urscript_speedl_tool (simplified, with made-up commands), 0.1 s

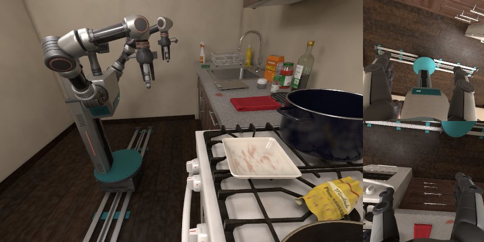R -174 192 798, 0 100 0, -16 0 99, 126, tips 0 -75 145, 23 74 147, 0 74 147, -23 74 147. L -122 158 1322, 0 100 0, 16 0 -99, 126, tips 0 76 145, 23 -74 147, 0 -74 147, -23 -74 147. Base. Camera 1282, -3 47 88, 100 7 0

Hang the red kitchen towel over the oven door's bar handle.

right: speedl(in_tool([0.000, 0.000, 0.000, 0.00, 0.00, 0.00]), a=5)
right: rq_move(0)
right: set_thumb([0.000, 0.000, 0.000])
right: set_index([0.000, 0.000, 0.000])
right: set_middle([0.000, 0.000, 0.000])
right: set_ring([0.000, 0.000, 0.000])
left: speedl(in_tool([0.000, 0.000, 0.000, 0.00, 0.00, 0.00]), a=5)
left: rq_move(0)
left: set_thumb([0.000, 0.000, 0.000])
left: set_index([0.000, 0.000, 0.000])
left: set_middle([0.000, 0.000, 0.000])
left: set_ring([0.000, 0.000, 0.000])
set_base([-0.052, -0.223, 0.56])
